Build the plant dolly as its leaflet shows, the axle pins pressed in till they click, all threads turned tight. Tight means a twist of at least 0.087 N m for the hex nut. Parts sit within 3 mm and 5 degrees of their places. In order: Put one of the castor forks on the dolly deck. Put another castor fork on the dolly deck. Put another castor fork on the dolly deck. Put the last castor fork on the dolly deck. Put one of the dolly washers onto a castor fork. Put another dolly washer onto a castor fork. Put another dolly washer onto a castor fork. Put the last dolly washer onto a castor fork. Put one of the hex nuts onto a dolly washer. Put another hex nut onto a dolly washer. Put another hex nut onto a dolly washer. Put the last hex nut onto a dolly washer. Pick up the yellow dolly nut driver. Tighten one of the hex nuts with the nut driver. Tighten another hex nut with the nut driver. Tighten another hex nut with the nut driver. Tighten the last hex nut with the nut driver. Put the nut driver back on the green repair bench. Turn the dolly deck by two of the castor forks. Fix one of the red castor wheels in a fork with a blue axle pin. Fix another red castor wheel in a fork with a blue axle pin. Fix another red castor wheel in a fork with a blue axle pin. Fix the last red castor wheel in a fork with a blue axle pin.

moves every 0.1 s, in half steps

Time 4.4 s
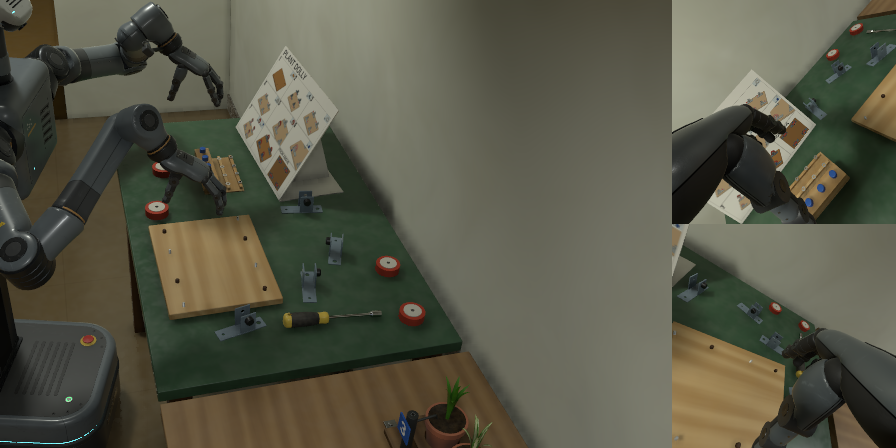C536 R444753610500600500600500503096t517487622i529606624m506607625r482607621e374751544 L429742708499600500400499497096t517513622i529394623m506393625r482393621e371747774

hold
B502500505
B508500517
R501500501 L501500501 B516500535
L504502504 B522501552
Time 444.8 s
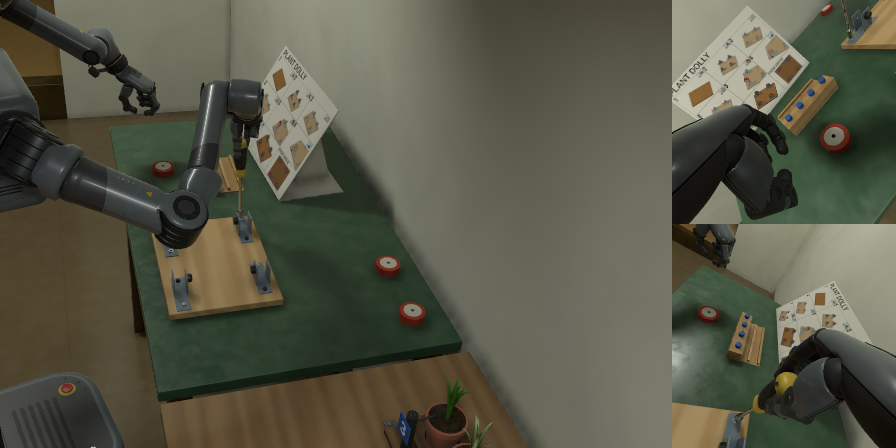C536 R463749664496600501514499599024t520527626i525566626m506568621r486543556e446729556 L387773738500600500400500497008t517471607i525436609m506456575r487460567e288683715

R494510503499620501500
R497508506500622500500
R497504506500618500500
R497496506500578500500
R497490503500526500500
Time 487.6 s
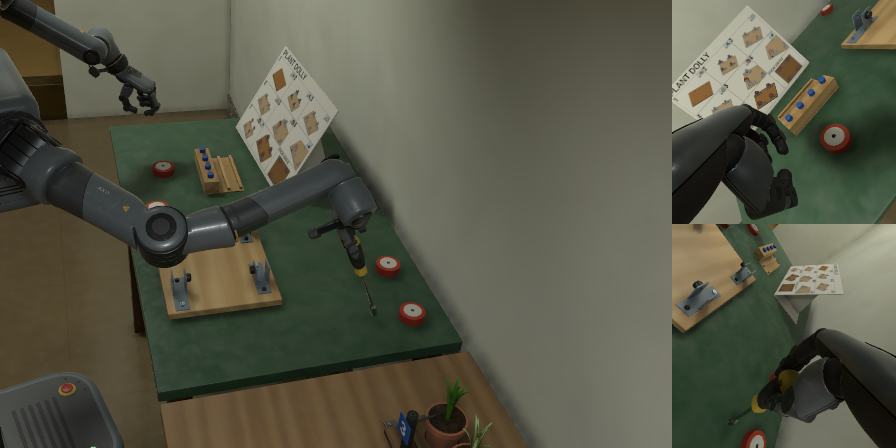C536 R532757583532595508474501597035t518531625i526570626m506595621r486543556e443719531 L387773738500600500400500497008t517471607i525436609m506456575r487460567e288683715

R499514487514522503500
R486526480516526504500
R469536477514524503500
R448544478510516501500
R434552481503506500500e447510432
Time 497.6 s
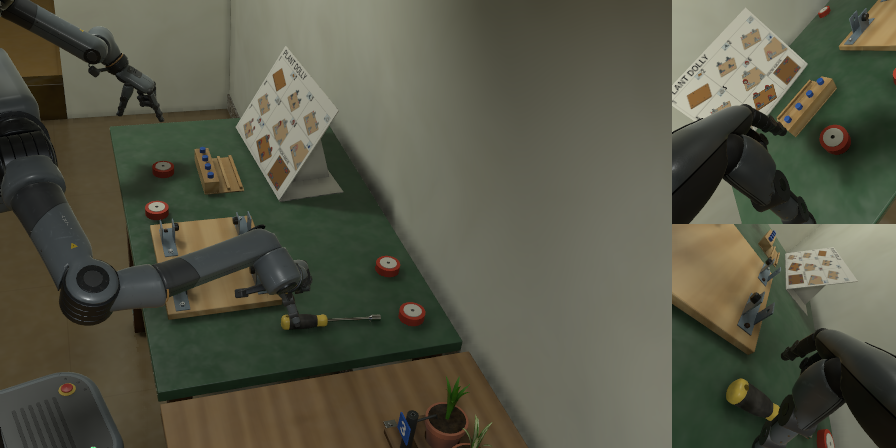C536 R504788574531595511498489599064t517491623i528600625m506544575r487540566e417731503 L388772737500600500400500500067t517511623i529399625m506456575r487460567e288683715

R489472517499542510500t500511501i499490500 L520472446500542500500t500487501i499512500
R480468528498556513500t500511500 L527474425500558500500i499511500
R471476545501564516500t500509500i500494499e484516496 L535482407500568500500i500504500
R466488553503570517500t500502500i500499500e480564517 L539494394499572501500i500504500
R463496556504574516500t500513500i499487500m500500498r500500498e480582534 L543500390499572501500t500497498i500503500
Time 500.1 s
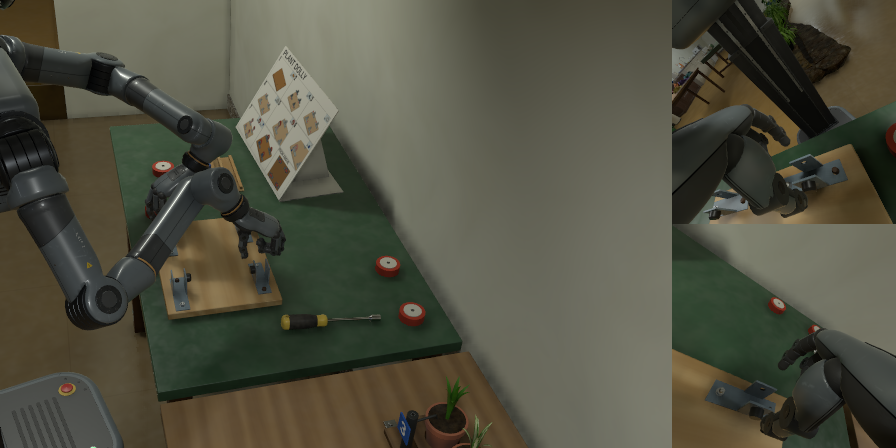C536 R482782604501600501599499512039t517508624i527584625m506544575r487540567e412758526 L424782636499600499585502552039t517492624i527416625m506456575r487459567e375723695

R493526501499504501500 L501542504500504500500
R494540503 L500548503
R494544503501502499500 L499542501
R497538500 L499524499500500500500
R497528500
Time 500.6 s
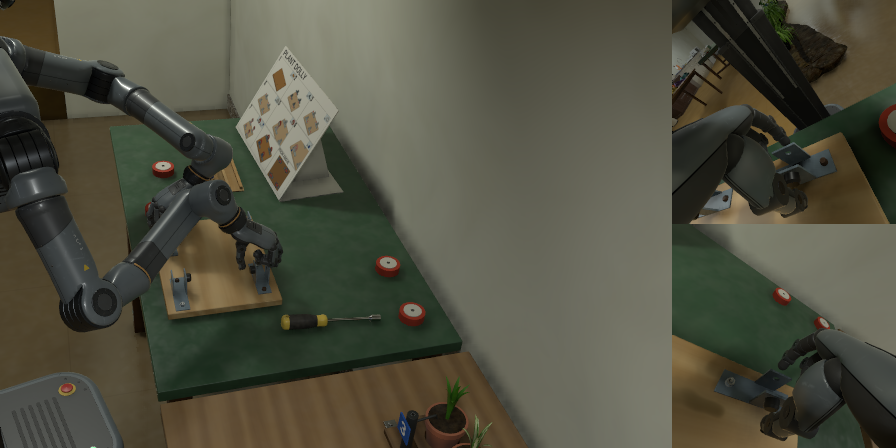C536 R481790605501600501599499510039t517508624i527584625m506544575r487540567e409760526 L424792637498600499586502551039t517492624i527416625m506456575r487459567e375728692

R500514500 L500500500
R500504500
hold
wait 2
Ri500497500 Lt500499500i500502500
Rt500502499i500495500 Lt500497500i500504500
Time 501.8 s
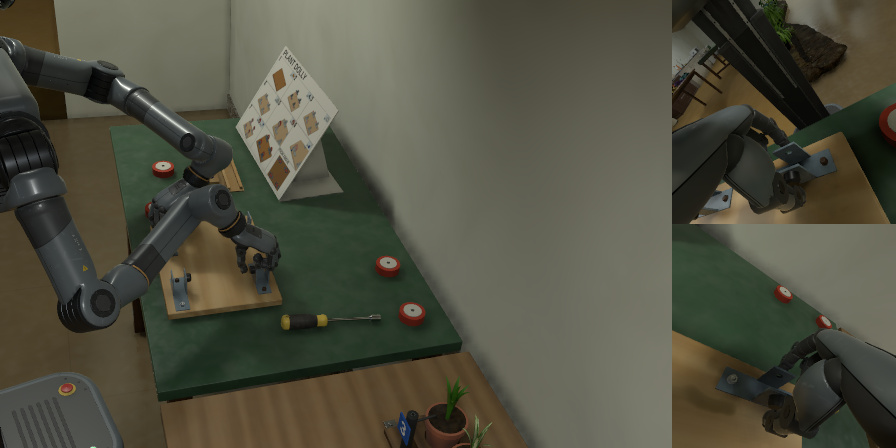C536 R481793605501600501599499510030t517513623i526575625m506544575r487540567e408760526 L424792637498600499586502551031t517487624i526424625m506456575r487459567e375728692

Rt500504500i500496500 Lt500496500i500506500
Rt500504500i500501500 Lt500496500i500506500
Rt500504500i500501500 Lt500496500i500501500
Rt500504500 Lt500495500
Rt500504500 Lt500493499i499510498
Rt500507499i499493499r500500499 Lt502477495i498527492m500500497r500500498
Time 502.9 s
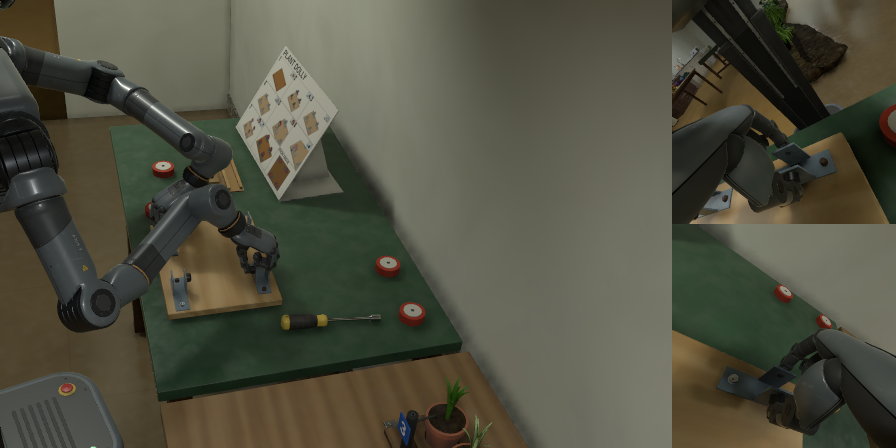C536 R481793605501600501600499510019t516522623i526571624m506544570r487540562e408760526 L424792637498600499586502551022t516481623i526431625m506456569r487459562e375728692

R501498501500498500500m500500497r500500497 L501498499500500500500t504466489i497534485m500500497r500500497
R504496507499492499500m500500497r500500497 L499496493500494500500t505462487i497537482m500500497
R510494516500484497500 L494494483500486500500t506459484i497541479m500500497r500499497
R513494524501478499500m500500497r500501498 L492494474500480500500m500500497
R511494528501474499500 L490494473500476500500i497540479
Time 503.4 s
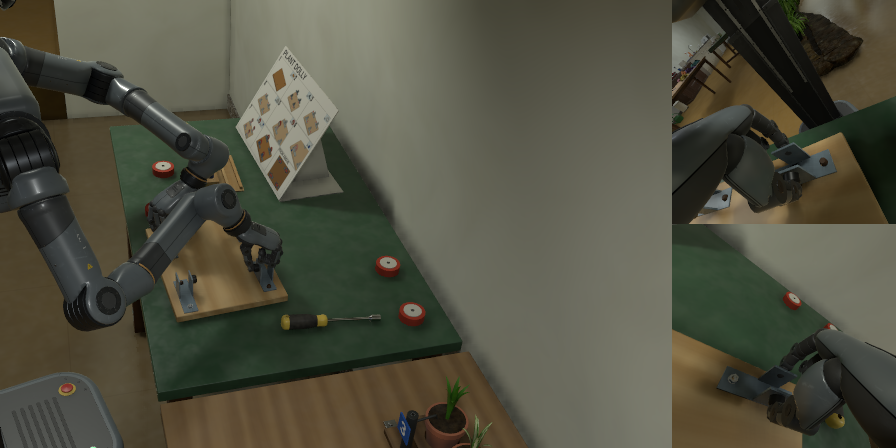C536 R483793608500600500598500520019t515522623i526571624m506544566r487541558e410759527 L423792633499600500579501561021t516480623i526431625m506456565r487458557e374729693

R510494533501468499500m500500497r500501498 L489494469499472501500m500499498r500499499
R508494540501464499500 L486494463497468500500
R507494547501458499500e531480503 L490494456499462499500e486506511
R505494554501454499500e537476506 L495494452500458500500
R508494559503450500500 L507494451499454501500
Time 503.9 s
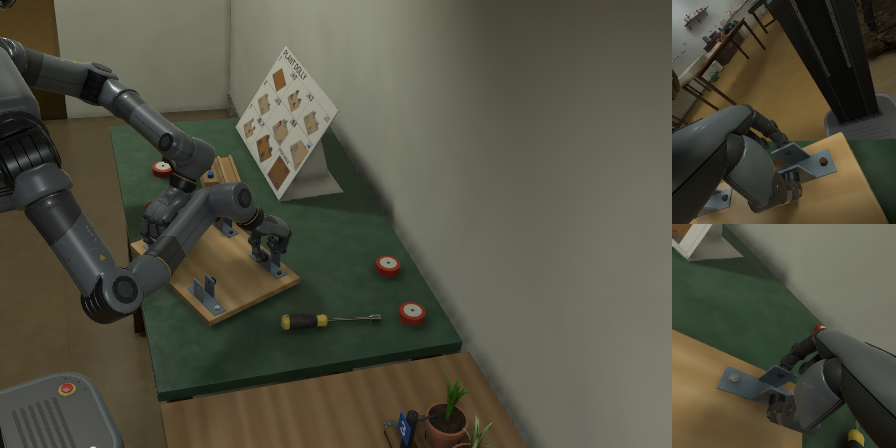C536 R486793618500600500587500549019t515522623i526571624m506544564r487542557e418755529 L421792624499600499557501582021t516480623i526431625m506455563r486457557e370732696

R509494564503446500500 L519494448497450500500
R502494568503446500500 L524494448499450499500
R491494565503446500500 L524494448499450499500
R480494559503446500500 L524494451499450499500
R474494554501450499500 L524494454499454499500
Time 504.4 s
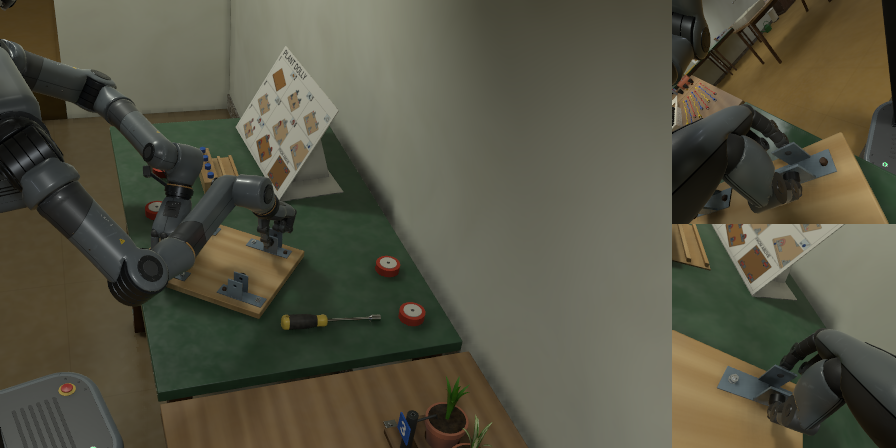C536 R487793635500600501555500584019t515522623i526572624m506544564r487542557e429749537 L426792610499600499513502599021t516480623i526431625m506455563r486457557e368736695

R474494545501456499500 L529494463499460499500
R480494539503460500500 L533494471499464499500
R484496532503466500500 L534496478500470497500
R486496528503472500500 L530496485500474497500e509500489
R483496525501476501500 L527496487499478499500e507500490
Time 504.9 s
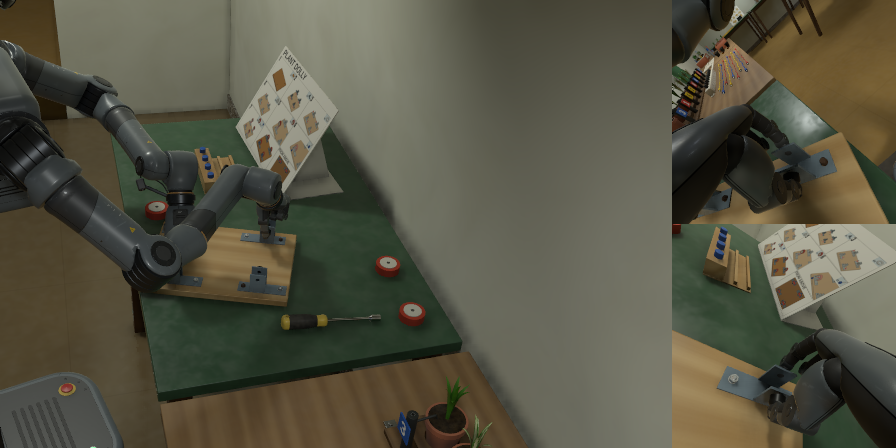C536 R483793645500600501524499597019t515522623i526572624m506544564r487542557e434745543 L434792601499600498479501598021t516480623i526431625m506455563r486457557e370738691

R484498518501480501500t508541483m500501500r500501500 L523498492499482499500e506502492
R489498508501486501500 L514498497
L506498500500498497500
hold
hold
hold
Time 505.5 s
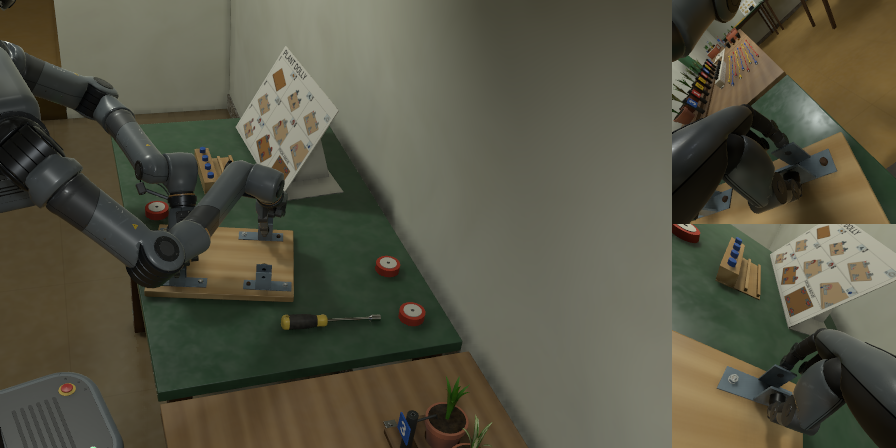C536 R482793647499600501516499599019t516522623i526572624m506545564r486543557e435745546 L436792600500600498472502596021t516480623i526431625m506455563r486457557e370738690

Rt506532489i497468488 Lt505469491i497532487
Rt502511498i499488498 Lt502489498i499512497
Rt500499500i500501500 Lt500501500i500499500
Rt500499500 L501498504t500501500i500499500
Rt500499500i500501500 Lt500501500i500499500
Rt500498500 Lt500502500i500499500
Rt501493500i501504500m500500502r500499502 Lt500505499i500497499m500501502r500501501
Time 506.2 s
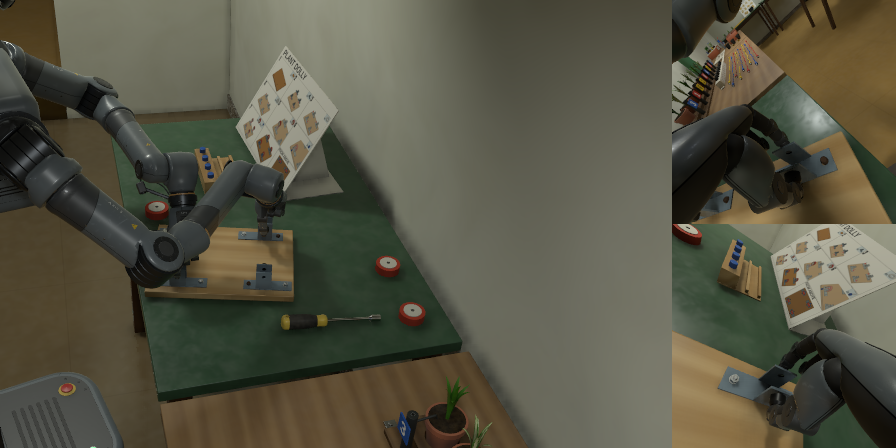C536 R482793647499600502516498599024t515520623i526576625m506545564r486543557e435745546 L436792600500600498473502596026t516483623i526426626m506455563r486457557e370738690

Rt501489500i501510500m500499505r500499505 Lt500508500i501491499m500501505r500501505
Rt501488500i501516499m500498507r500499505 Lt500510500i501484499m500500506r500501505
Ri501509499m500499507r500499506 Li501489500m500500506r500501506
Ri500501500m500500506r500499505 Li500496500m500500506r500501505
Ri500496500r500499504 Lt501501500i500502500m500501505r500501504
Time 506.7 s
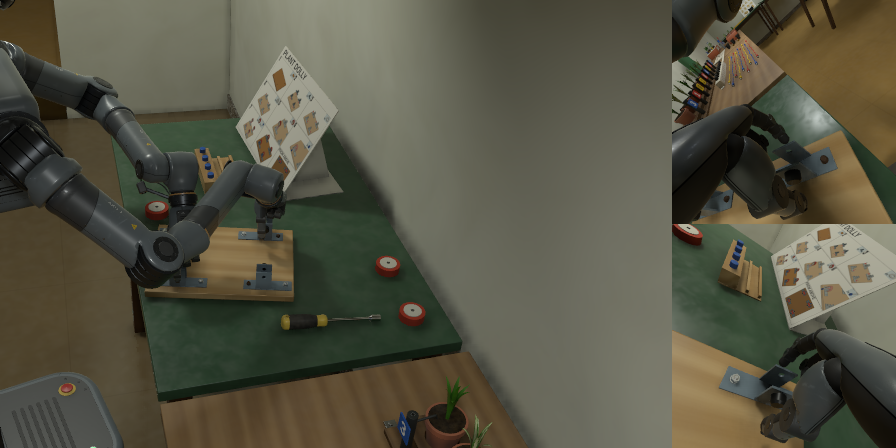C536 R482793647499600502516498599043t516507623i527589625m506543573r487541564e435745545 L437792600500600498473502596044t516494623i527412625m506456571r487460564e370738690

R500496500 L500498500
R500484500 L500484500r500500501
R500468500 L500468500
R500454500 L500454500
R500444500 L500446500
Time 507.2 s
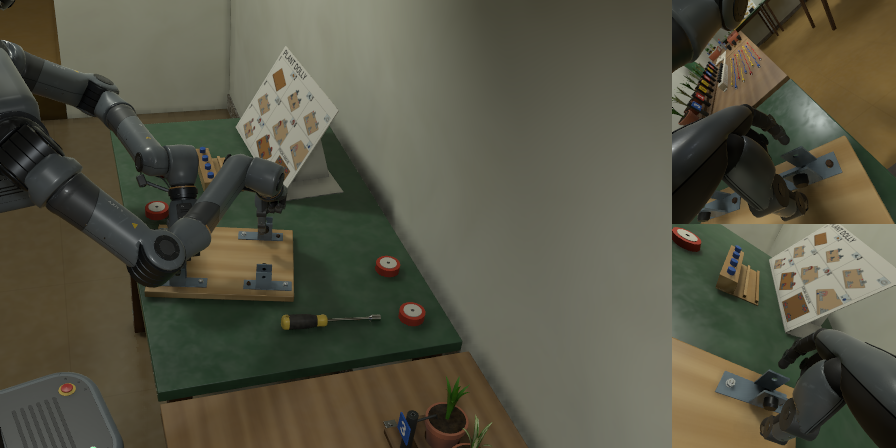C536 R482789647499600502516498599042t516506623i527586625m506544574r487540566e436743545 L437788600500600498473502596042t517494623i527414625m506456574r487460566e371736691

R499452501 L500452500
R500466500 L500464500
R500482500
L500494500
R500500500
hold
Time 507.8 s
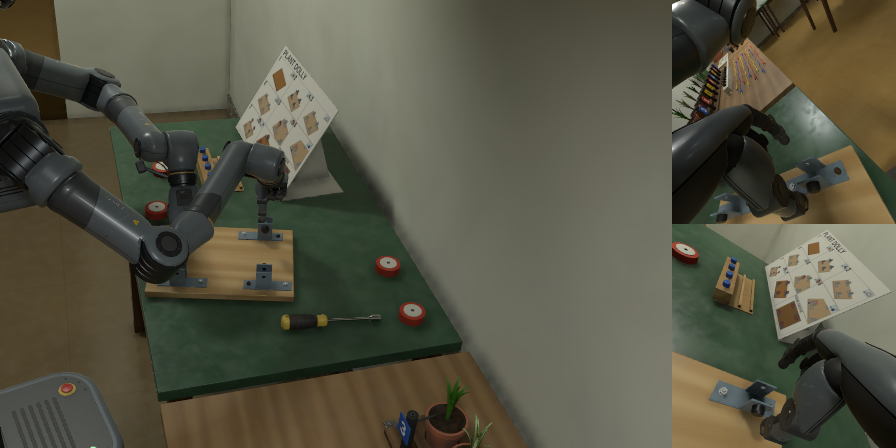C536 R482779647499600502516498599042t516506623i527586625m506544574r487540566e438740544 L437778600500600498473502596042t517494623i527414625m506456574r487460566e372733692

R500500497 L499500504t499502500i500497500
R500498480500502500500 L496498521t500506500i501494500
R502496459500506500500 L493494544
R503494432500510500500 L487490572
R503492410499514499500 L481488595
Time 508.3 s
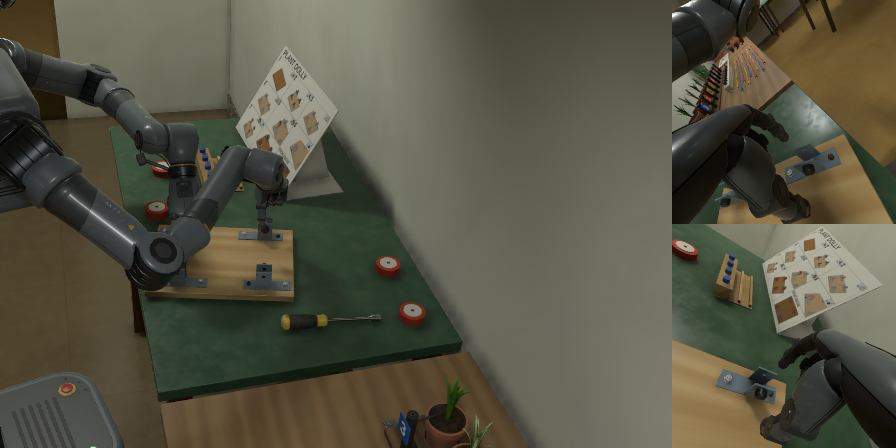C536 R482779638499600502520498598042t516506623i527586625m506544574r487540566e436740537 L435777610500600498473502596051t517499623i528408625m506456574r487460566e368732698

R502490394497516500500 L479486607500498500500
R502490388499516501500 L478484614501498499500
R504490387499516501500 L478486617503496497500
R505492385499516501500 L478490617504492496500
R505492385499516501500 L477492616506486492500
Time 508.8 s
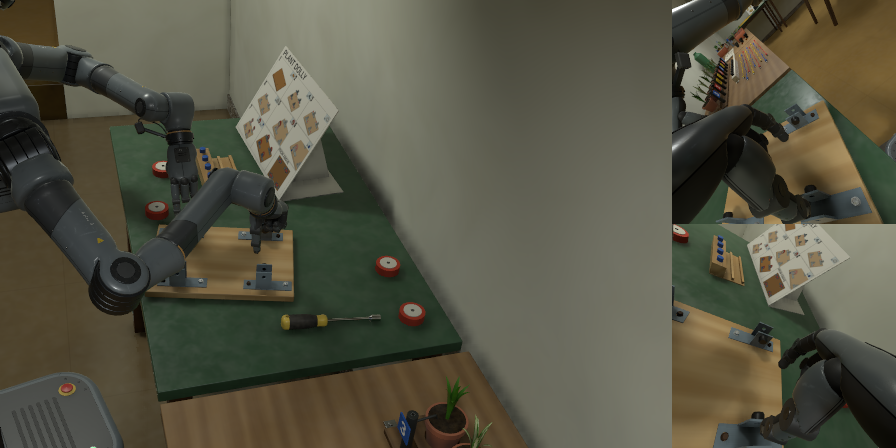C536 R483776608500600501535499594042t516506623i527586625m506544574r487540566e425733512 L430774640504600499469502595051t517500623i528408625m506456574r487460566e349728714

R505490388497516500500 L477492616507482487500e411470543
R504490395497514500500 L475494617509480486500
R504492407499512501500 L475496614509476483500
R503496429499510501500 L475498614510472479500
R503496455499506501500 L475500614511470477500
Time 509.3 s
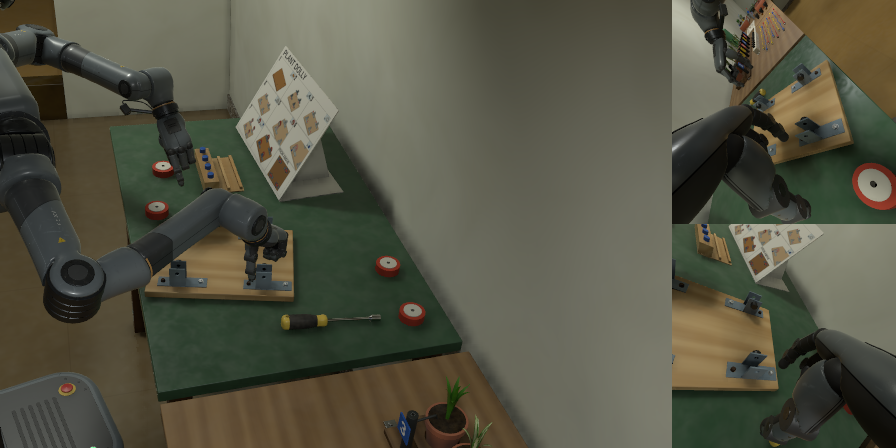C536 R484774584499600500546500589042t516506623i527586625m506544574r487540566e412724497 L425772669516598507452502588051t517500623i528408625m506456574r487460566e323720722

R503498477 L475502614513468476500
L474502613516464473500
L472504603521458473500e411494484
L471504587527454470500e417534470
L473504566531452472500e423592450
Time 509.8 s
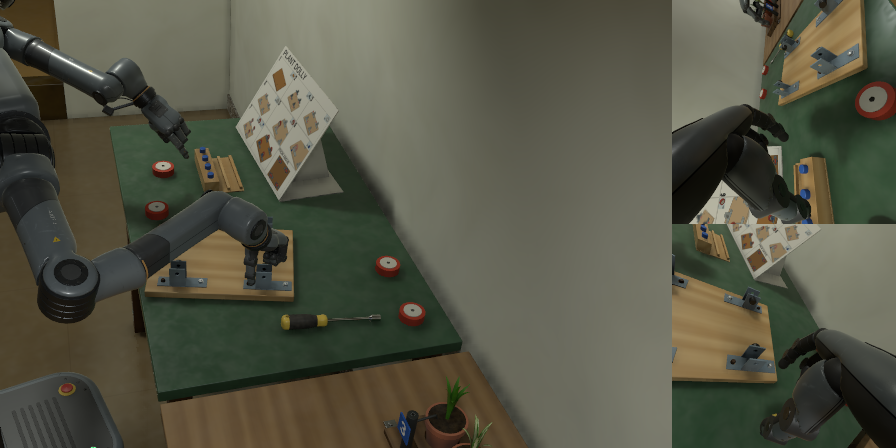C536 R484774580499600500547501588042t516506623i527586625m506544574r487540566e411724496 L418773702534588535423505563051t517500623i528408625m506456574r487460566e298717720

L474504548533452473500e440636425
L471520548536448473500e451658396
Re500494497 L466544551537444475500e461652372
L463568542530456482500
L467584529518476490500
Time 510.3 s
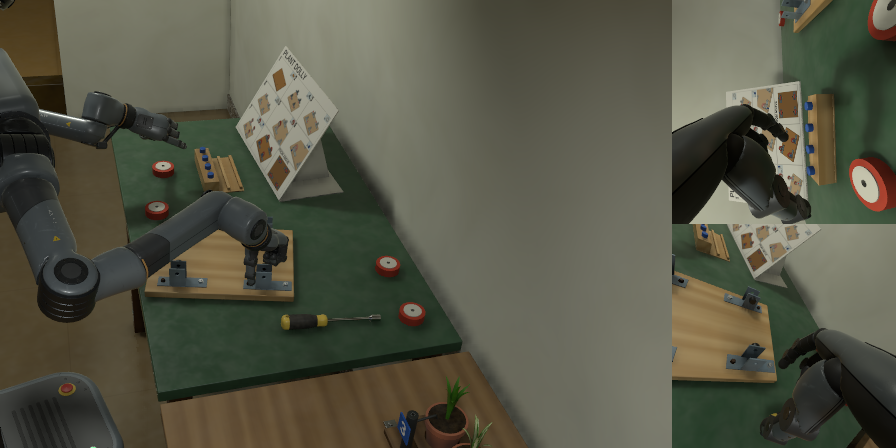C536 R484774579499600500547501588042t516506623i527586625m506544574r487540566e411723496 L409780716527565571404511527051t517500623i528408625m506456574r487460566e285751694

L474582520
L484560513
L491534506
L496514501
hold
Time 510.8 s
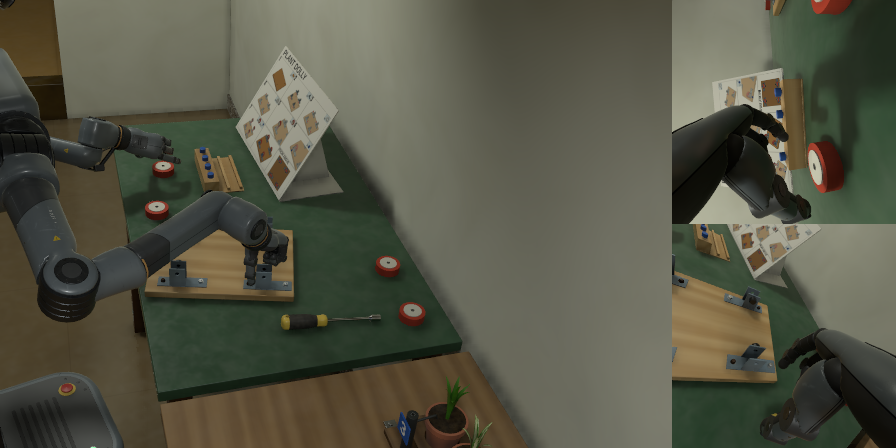C536 R484774580499600500547501588042t516506623i527586625m506544574r487540566e411723496 L405794720525562574403511524051t517500623i528408625m506456574r487460566e282757684

hold
L501502501
L499522504
L496542507
L496548504
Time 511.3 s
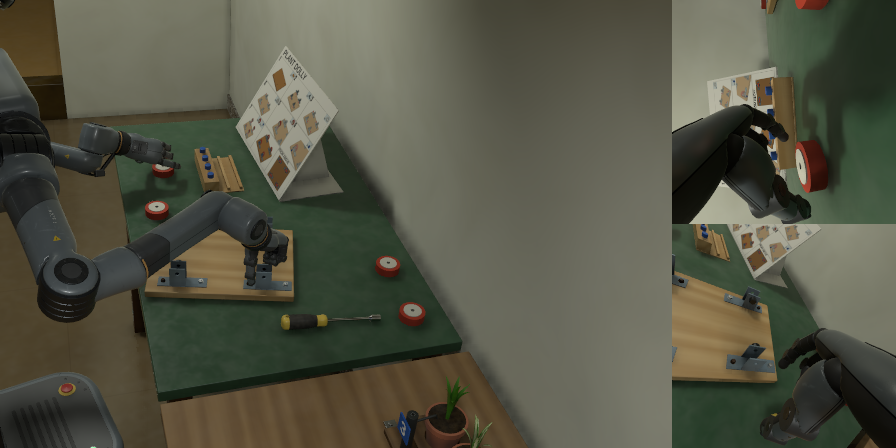C536 R484774580499600500547501588042t516506623i527586625m506544574r487540566e411723496 L405800721525562574403511523051t517500623i528408625m506456574r487460566e282758682

L499542501
L499528499
hold
hold
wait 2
Lt500496500i500504500
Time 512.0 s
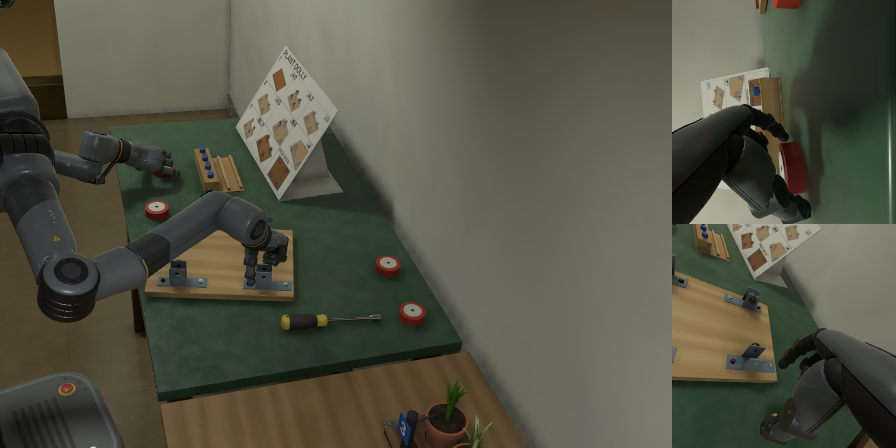C536 R484774580499600500547501588042t516506623i527586625m506544574r487540566e411723496 L404804720525562574403511523051t517500623i528408625m506456574r487460566e283761678

Lt499493500i499507500
hold
Lt500494500i500506500
Lt500495500i499506500
Lt500495500i499506500
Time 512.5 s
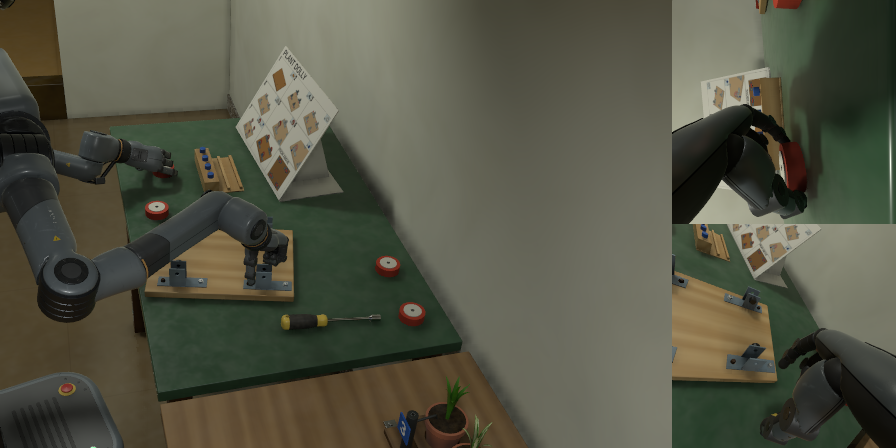C536 R484774580499600500547501588042t516506623i527586625m506544574r487540566e411723496 L404804720525562574403511523037t517491623i527418625m506456574r487460566e283761678

Lt500501500i499505500
Lt501493500i500508499
Lt502475497i498523496m500500498r500500498
Lt504458491i497536489m500500497r500500497
L499498501t504455488i496540486m500500497r500500497
